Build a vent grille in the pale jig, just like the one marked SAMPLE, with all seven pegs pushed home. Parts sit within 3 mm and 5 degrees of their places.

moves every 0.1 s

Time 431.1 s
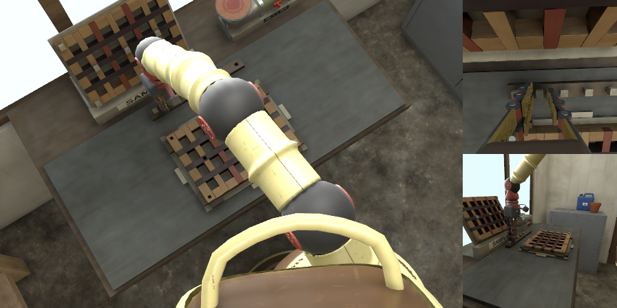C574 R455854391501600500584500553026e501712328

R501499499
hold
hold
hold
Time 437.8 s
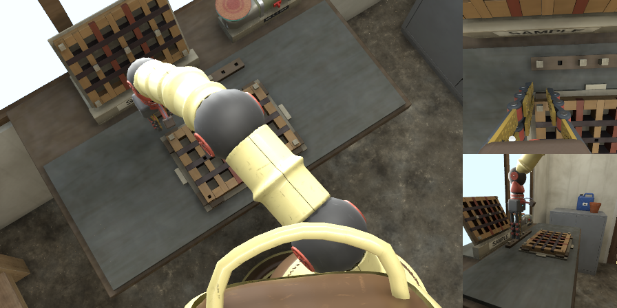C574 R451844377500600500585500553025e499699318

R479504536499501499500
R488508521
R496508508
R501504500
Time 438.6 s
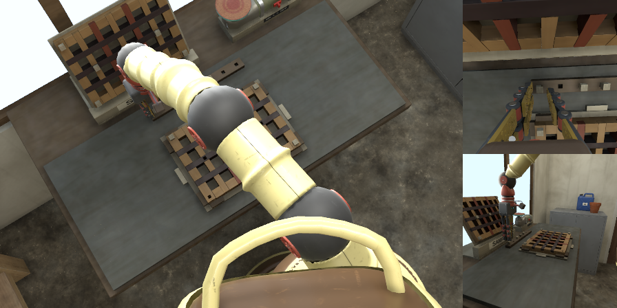C574 R446849385500600499585500553026e496710323

hold
R501504499
R501509499
R501511499
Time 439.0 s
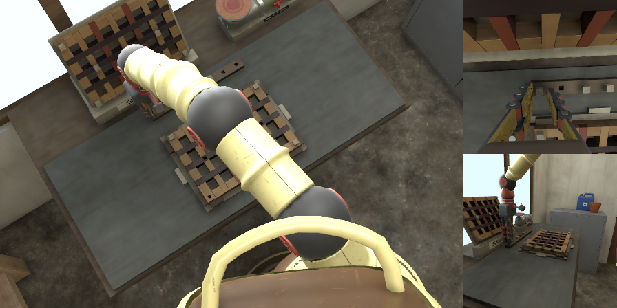C574 R446852385501600499585500553026e496711324

R501507499501500500474
R501503499
R501501499
R501499499
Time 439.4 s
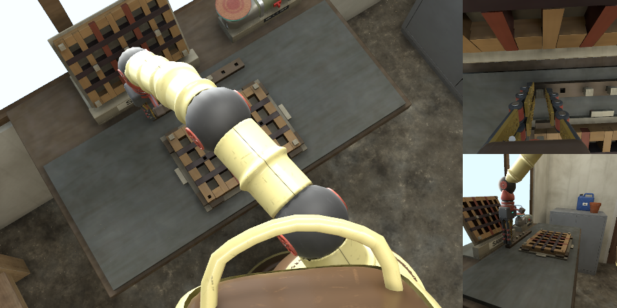C574 R446854385501600500585499553016e495713324

hold
hold
hold
hold
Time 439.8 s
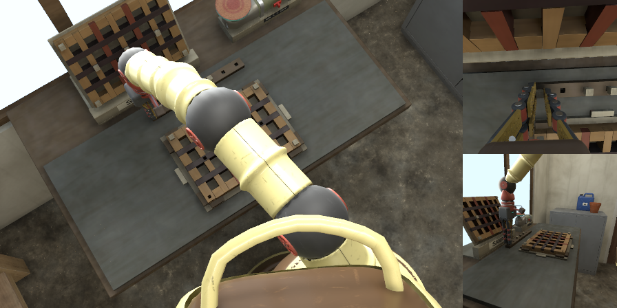C574 R446854385501600500585499553014e495713324

hold
R501490499
R501480499
R501470499
R504467496
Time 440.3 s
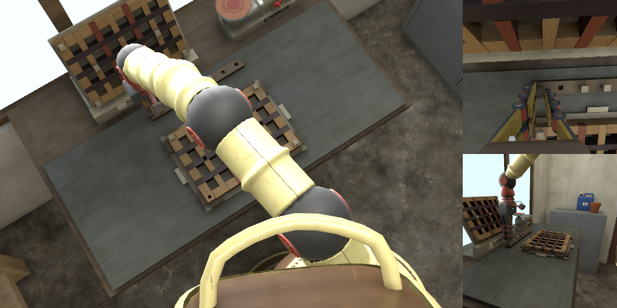C574 R446847385500600500585499553014e496708323

R512468482
R521473466499500500500
R529481453
R533488448
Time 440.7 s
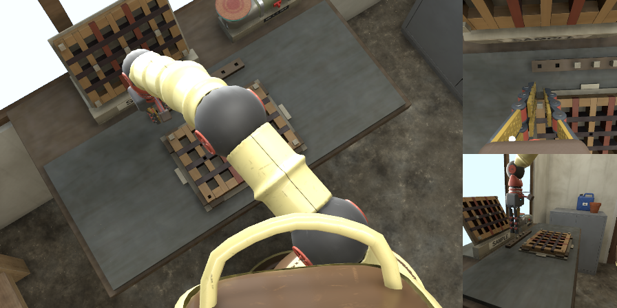C574 R453837373500600501585500553014e502693315

R534494446
R534497447
R534498447
R534499446
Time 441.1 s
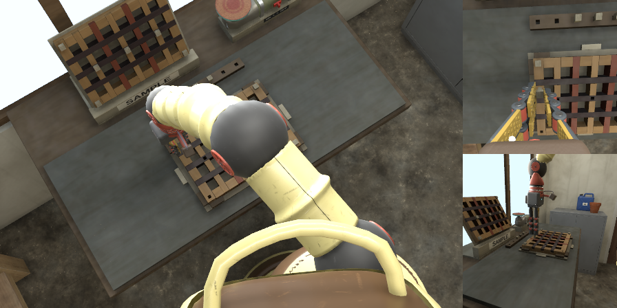C574 R467835351500600500585500553014e508680305

R533501446499500500500
R532503449
R529504456
R523505464
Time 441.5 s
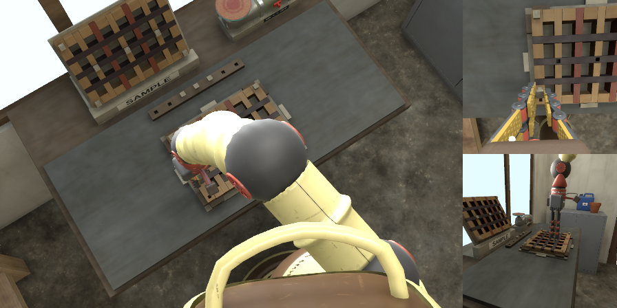C574 R479837330499600500585500553014e512674296

R516507475
R510507485499500500500
R505504493
hold
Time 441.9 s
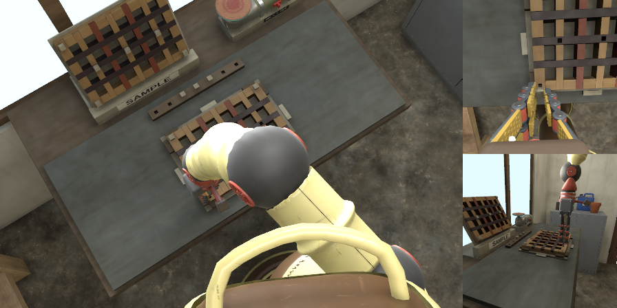C574 R484840323500600499585501553014e513674294

hold
hold
R502507499
R502515499499500501500
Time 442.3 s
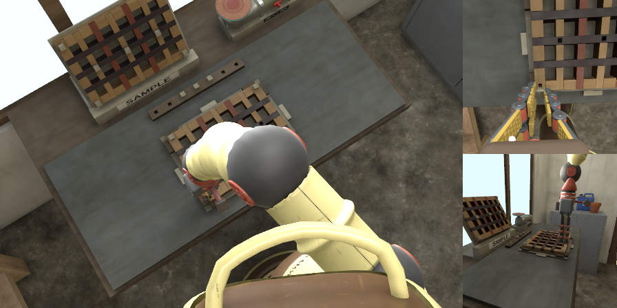C574 R484841323500600499585501553014e512675294

R501515499
R500509500
R502505498
R503503497
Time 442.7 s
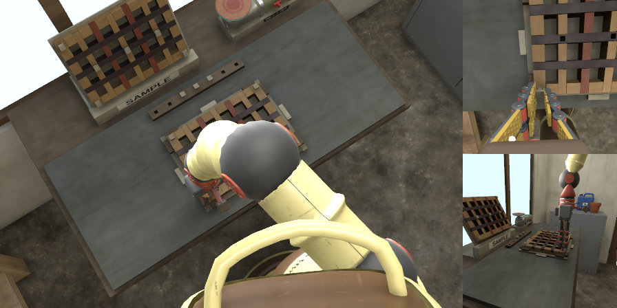C574 R484846323499600498585502553014e510679297

R502503498
R502503499
R501504500
R501505500
